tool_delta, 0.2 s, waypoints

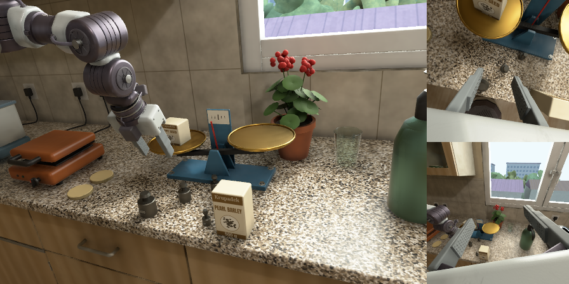R 31 -84 330, 25 7 96, 93 -28 -23, 104. L -168 306 699, 17 89 41, 92 0 -38, 58. Camera 457, -4 39 92, 99 11 0

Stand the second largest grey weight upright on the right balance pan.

R500500500 L474525531501499497500
